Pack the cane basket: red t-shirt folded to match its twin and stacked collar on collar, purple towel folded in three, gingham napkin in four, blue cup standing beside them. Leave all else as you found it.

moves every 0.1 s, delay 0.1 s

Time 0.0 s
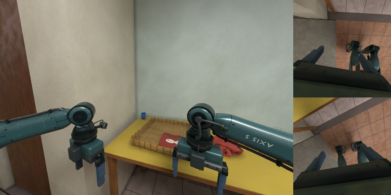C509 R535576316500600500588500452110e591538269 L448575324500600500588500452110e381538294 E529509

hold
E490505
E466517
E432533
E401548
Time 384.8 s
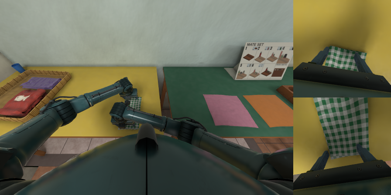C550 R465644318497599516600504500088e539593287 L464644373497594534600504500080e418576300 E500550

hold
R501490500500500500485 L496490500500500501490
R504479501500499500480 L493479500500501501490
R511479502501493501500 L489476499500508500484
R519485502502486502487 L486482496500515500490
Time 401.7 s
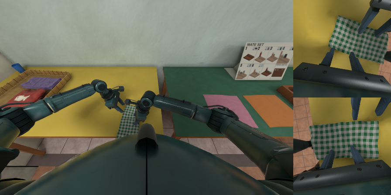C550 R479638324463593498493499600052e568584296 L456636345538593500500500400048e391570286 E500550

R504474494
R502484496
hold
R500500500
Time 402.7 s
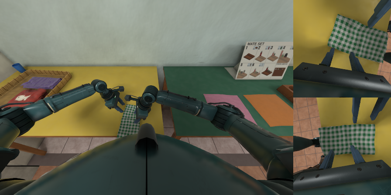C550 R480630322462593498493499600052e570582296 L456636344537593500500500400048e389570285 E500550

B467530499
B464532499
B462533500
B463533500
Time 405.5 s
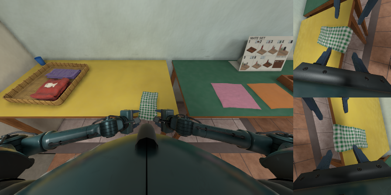C550 R512632324459567563500431573068e605585268 L483631324541567563500569427068e390586267 E500550

R499510492518500500500 L503510493518499500500
R499510492518500500500 L503509492518500500500e505515475
R499510493518501500500 L503509492518500500500e506514476
R498511496518501500500 L503511496518499500500
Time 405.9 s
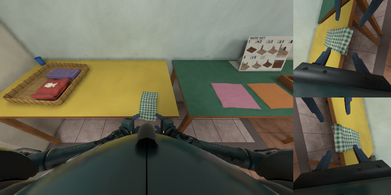C550 R511636320459548578500415553068e603593256 L484636320541548578500585447068e392593256 E500550

R498512500518500500503e489514482 L503513501518499500503
R498513503518500500500 L503514503518500500500
R498514503518500499500 L504514503517500500500
R498514502517500499500 L504514502517499500500
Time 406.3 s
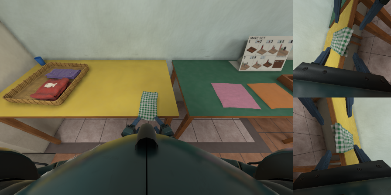C550 R510642321460527588500404529071e598599249 L485642320540527587500596471071e398600248 E500550

R498513501516500500500 L504513502516500500500
R498508501511500500500 L503508500511500500500
R499502500
hold
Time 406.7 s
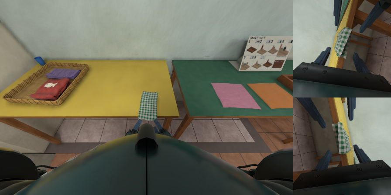C550 R509646321460513591500401514071e593602248 L487645321540512591500599486071e403603247 E500550

hold
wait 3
R501500501
hold
hold
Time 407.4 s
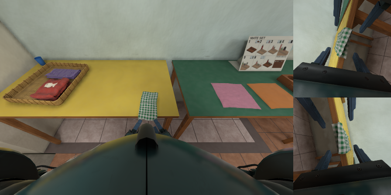C550 R510645321460513591500401514071e593601248 L487645321540513591500599486071e403603247 E500550

hold
R497501506504502500500 L500502507504497500500
R494503511507505500500 L500504513507495500500
R493504513509507500500 L500504515509493500500
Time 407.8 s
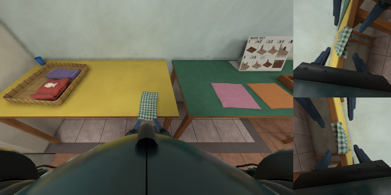C550 R509646323463508592500400509071e589603249 L487646323537508593500600491071e406604248 E500550

R494503513509507500500 L500504515509493500500
R496502513 L501502514
R499500514502501500500 L500501514
R500500514 L499500514
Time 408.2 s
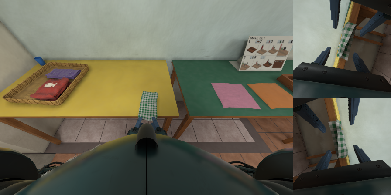C550 R507647328468500595500400500071e583606251 L487647329531500595501600500071e412606250 E500550

R500500514 L500500514
R501500514 L501499514
R500499513 L500500513
R500499509 L500500508
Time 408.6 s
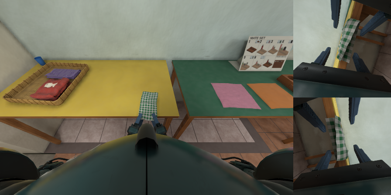C550 R507647335468500595500400500071e581606255 L486647335531500595501600500071e414606254 E500550

R500500503
hold
hold
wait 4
R499499499 L500499500
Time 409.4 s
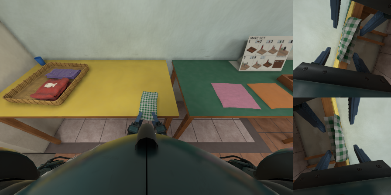C550 R507647336468500595500400500071e581606255 L487647336531500595501600499071e414606254 E500550

R500497499 L500497500501500501500
R500495499 L500495499
R500495500500501500500 L500494499
R500496498 L500496497500499500500
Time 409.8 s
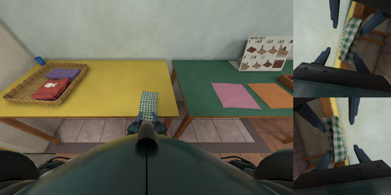C550 R507645335469500595500400500071e581606255 L487645336531500595500600500071e413606254 E500550

R500498496 L500498496
R501499494 L500499494
R500499494 L500498494
R500498495 L500497494
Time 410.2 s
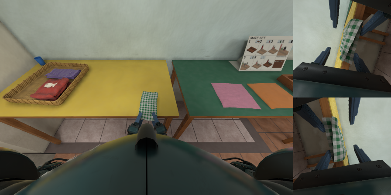C550 R507644333469500595500400500071e582606253 L487644334530500595500600500071e413606253 E500550

R500497496 L499497495
R500496496 L499496496
R500496496 L499496496
R500495496 L500495497
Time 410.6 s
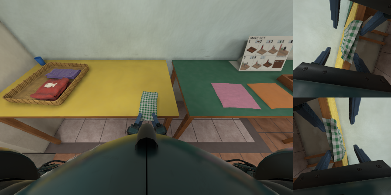C550 R507643331469500595500400500071e583606252 L486643332531500595499600500071e411606251 E500550

R500495497 L500495498
R500494499 L500495498
R500494500 L500494499
R500494500 L500494500
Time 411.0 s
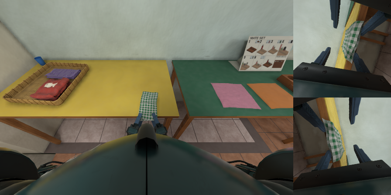C550 R507640331469500595500400500071e584605251 L486640331530500595500600500071e410605250 E500550

R500496500 L500495501
hold
R500499500
hold
hold
